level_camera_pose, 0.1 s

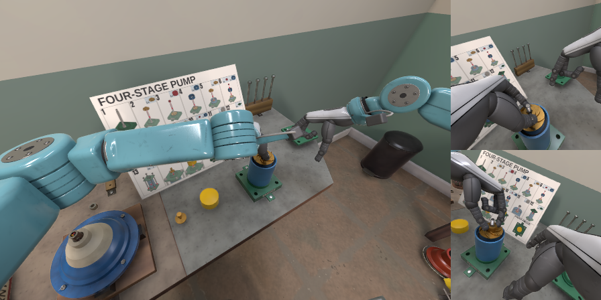R 221 341 347, -28 94 -20, -59 0 80, 60, tips 16 -4 125, 15 98 126, 6 44 74. L 105 335 316, 48 87 7, 13 1 -99, 6, tips 16 -34 124, 15 -66 125, 6 -45 63. Base. Camera 482, 0 72 70, 100 0 0
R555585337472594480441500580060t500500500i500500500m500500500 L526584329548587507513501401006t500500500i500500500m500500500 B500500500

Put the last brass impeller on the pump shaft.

R555585337472594480441500580059m500499500 L526584329548587507513501401000t501485495i502515496m500501501
